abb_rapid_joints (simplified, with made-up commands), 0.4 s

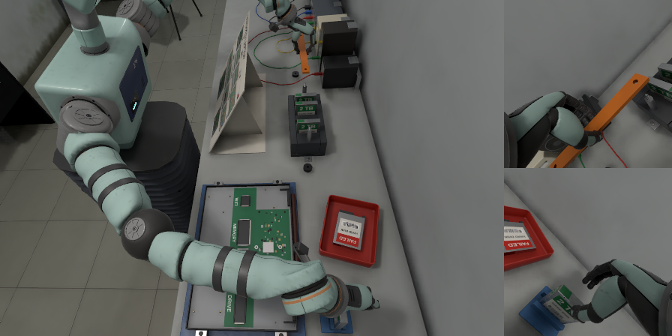R joints 69 68 -42 43 105 -68 4, 658 -540 98, 0 0 -100, 100 0 0, 40, tips 13 13 104, 20 65 105, 5 66 105. L joints 118 70 -109 99 92 -57 79, 612 234 156, 0 0 -100, -100 -2 0, 17, tips 13 -23 105, 20 -54 105, 6 -53 106. Torso joints 194. Base. Camera 532 -664 743, -10 58 -81, 99 4 -9
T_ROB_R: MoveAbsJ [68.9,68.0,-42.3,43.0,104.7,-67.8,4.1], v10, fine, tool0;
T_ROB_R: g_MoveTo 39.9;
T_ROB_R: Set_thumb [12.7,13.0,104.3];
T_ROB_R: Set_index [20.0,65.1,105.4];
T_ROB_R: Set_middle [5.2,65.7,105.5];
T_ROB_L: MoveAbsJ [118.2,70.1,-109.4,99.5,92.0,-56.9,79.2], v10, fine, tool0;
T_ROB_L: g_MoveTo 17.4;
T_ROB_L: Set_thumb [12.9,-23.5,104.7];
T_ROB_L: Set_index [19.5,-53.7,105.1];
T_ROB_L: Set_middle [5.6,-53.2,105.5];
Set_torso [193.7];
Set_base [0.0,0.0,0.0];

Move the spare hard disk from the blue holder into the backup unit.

T_ROB_R: MoveAbsJ [65.3,69.3,-41.6,46.7,105.1,-66.0,3.8], v50, fine, tool0;
T_ROB_R: g_MoveTo 35.8;
T_ROB_R: Set_thumb [12.8,15.3,104.3];
T_ROB_R: Set_index [20.0,64.0,105.4];
T_ROB_R: Set_middle [5.2,63.1,105.3];
T_ROB_L: MoveAbsJ [118.1,70.1,-109.4,99.4,92.0,-56.9,79.1], v10, fine, tool0;
T_ROB_L: g_MoveTo 2.5;
T_ROB_L: Set_thumb [13.6,-36.3,101.5];
T_ROB_L: Set_index [18.9,-48.9,103.3];
T_ROB_L: Set_middle [4.6,-46.6,103.2];
Set_base [0.0,0.1,0.0];
